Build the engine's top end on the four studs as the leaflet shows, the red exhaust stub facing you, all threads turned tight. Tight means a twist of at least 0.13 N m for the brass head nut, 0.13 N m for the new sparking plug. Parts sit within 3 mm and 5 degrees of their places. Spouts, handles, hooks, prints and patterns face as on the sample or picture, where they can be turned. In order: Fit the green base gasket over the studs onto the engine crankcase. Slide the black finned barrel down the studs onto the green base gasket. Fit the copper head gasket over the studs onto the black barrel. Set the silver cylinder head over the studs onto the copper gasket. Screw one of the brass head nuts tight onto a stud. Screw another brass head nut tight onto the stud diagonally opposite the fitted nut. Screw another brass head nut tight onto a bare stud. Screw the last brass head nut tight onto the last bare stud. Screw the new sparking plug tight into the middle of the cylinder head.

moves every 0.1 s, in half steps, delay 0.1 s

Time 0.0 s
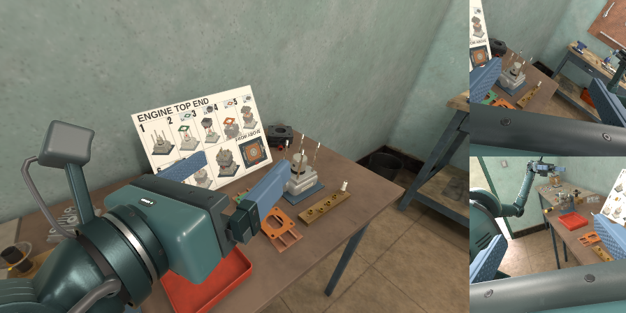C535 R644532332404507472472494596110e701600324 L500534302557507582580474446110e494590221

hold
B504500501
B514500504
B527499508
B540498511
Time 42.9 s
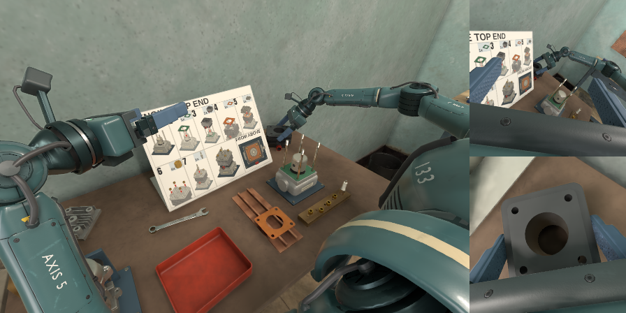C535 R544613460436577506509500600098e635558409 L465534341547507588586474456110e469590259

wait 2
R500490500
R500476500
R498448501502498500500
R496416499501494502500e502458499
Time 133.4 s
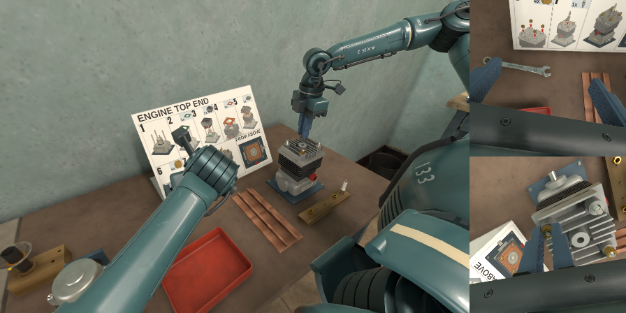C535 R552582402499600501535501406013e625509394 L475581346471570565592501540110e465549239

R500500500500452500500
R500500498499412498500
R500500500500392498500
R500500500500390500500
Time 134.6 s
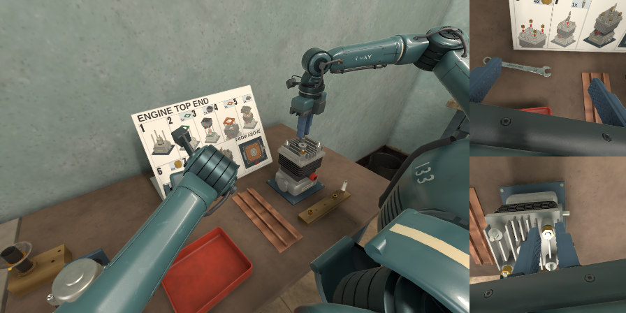C535 R552582402499600501560499580019e627523402 L475581346471570565592501540110e465549239

R500500500500388500500
R500500500500388500500
R500502500500390500500
R500500500498390500500e499514506
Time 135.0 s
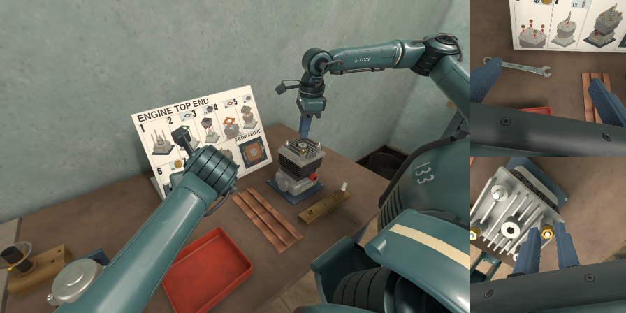C535 R552582402499600501494498600019e627526403 L475581346471570565592501540110e465549239

R500500500500388500500
R500500500500388500500
R500502500500388500500
R500500500500388500500
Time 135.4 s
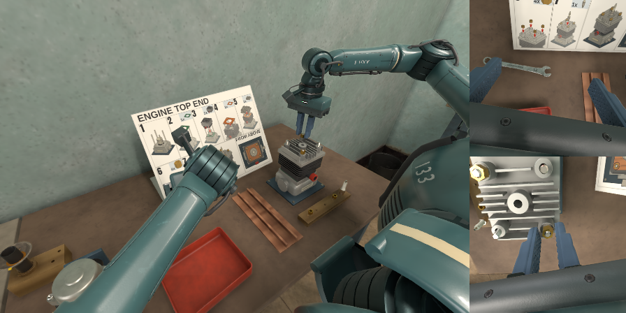C535 R552582402499600501424499565019e627529405 L475581346471570565592501540110e465549239

R500500500500390500500e500508502
R500500500500390500500
R500500500500388500500
R500500500500388500500
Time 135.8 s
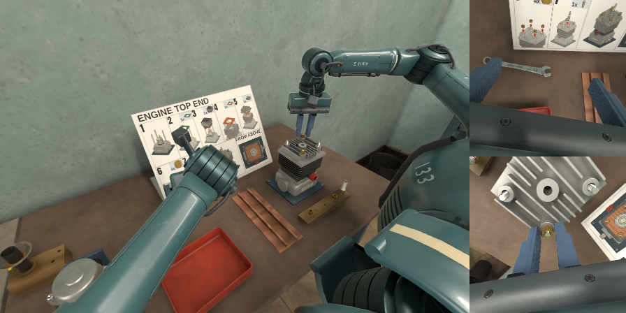C535 R552582402499600501402500480019e627533406 L475581346471570565592501540110e465550239

R500500500500388500500
R500500500500396500489e498506501
R500500500500436500500
R500500500500486500500
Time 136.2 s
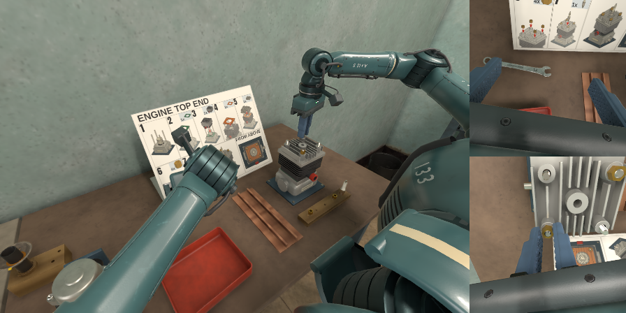C535 R552582402499600501434500425012e627535406 L475581346471570565592501540110e465550239

R500500500500544500500
R500500500500586500500
R500500500500606500496
R500500500500610498500
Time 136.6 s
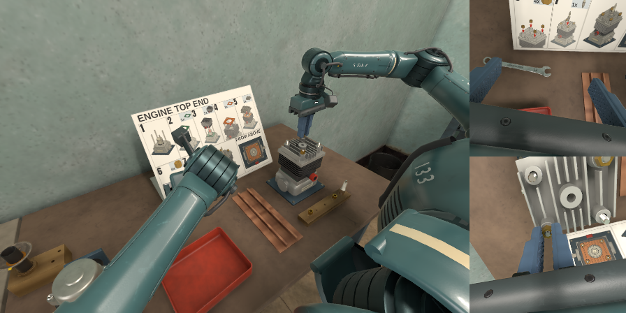C535 R552582402499600501407500463011e627534406 L475581346471570565592501540110e465550239

R500500500500612500500e499484496
R500500500500612500500
R500500500500612500500
R500500500500612500500e500482494
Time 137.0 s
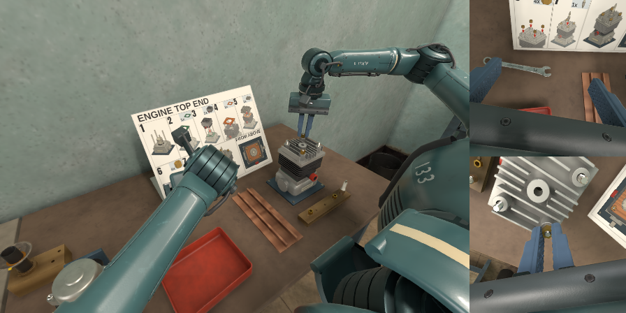C535 R552582402500600501409499542011e627531405 L475581346471570565592501540110e465549239

R500500500500612500500
R500500500500610500500
R500500500500610500500
R498500500500612500500
